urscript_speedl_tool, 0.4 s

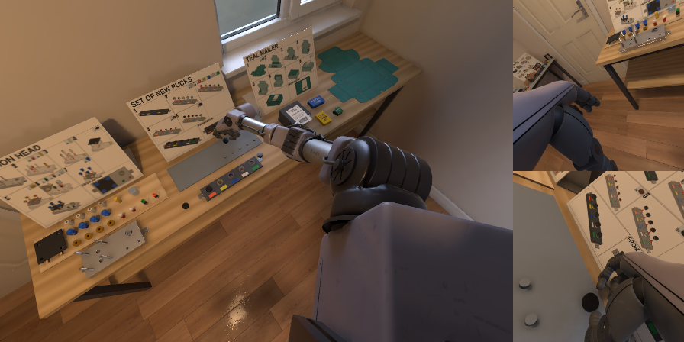R -152 844 603, 1 100 0, -96 1 28, 19, tips 15 23 108, 23 70 109, 5 43 74, -11 40 66, -27 38 59. L -233 678 -322, 0 100 0, 97 0 -25, 96, tips 15 12 123, 26 -105 124, 5 -106 125, -16 -106 122, -40 -102 103. Base. Camera 865, 0 89 45, 100 0 0

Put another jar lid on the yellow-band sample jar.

speedl(in_tool([-0.003, 0.001, 0.000, -0.02, 0.00, -0.01]), a=5) # right
rq_move(205) # right
set_thumb([0.000, 0.000, 0.000]) # right
set_index([0.000, 0.000, 0.000]) # right
set_middle([0.000, 0.000, 0.000]) # right
set_ring([0.000, 0.000, 0.000]) # right
set_little([0.000, 0.000, 0.000]) # right
speedl(in_tool([0.000, 0.000, 0.000, 0.00, 0.00, 0.00]), a=5) # left
rq_move(0) # left
set_thumb([0.000, 0.000, 0.000]) # left
set_index([0.000, 0.000, 0.000]) # left
set_middle([0.000, 0.000, 0.000]) # left
set_ring([0.000, 0.000, 0.000]) # left
set_little([0.000, 0.000, 0.000]) # left
set_base([0.000, 0.000, 0.000])
